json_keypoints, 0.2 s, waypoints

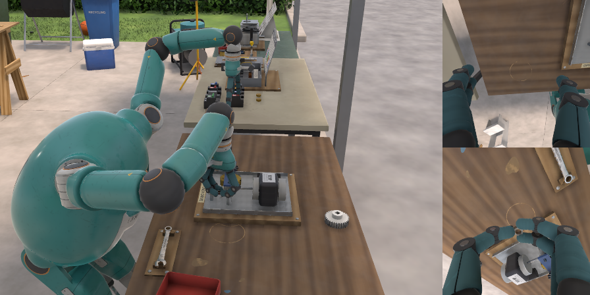R 427 -88 162, 1 0 -100, -91 42 0, 1, tips 0 -10 129, 12 8 131, -12 8 131. L 349 499 237, 0 0 -100, 0 -100 0, 126, tips 0 75 145, 12 -74 147, -12 -74 147. Base. Camera 651 -1141 829, -19 88 -44, 98 21 0
{"right": {"points": [426.2, -88.6, 281.5, 436.4, -92.7, 161.6, 417.3, -83.9, 161.5], "thumb": [0.0, -10.3, 129.3], "index": [11.5, 7.8, 130.6], "middle": [-11.5, 7.8, 130.7]}, "left": {"points": [349.0, 498.7, 357.2, 349.0, 425.5, 237.3, 349.0, 571.6, 237.2], "thumb": [0.0, 75.1, 145.4], "index": [11.5, -74.1, 146.5], "middle": [-11.5, -74.1, 146.5]}, "base": [0.0, 0.0, 0.000]}

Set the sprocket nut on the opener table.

{"right": {"points": [429.4, -126.2, 276.5, 436.9, -133.0, 156.5, 421.5, -120.1, 156.5], "thumb": [0.0, -5.8, 127.2], "index": [11.5, 3.0, 127.9], "middle": [-11.5, 4.1, 128.7]}, "left": {"points": [348.9, 498.5, 357.5, 348.9, 425.4, 237.4, 348.9, 571.5, 237.5]}, "base": [-0.2, -0.3, 0.000]}
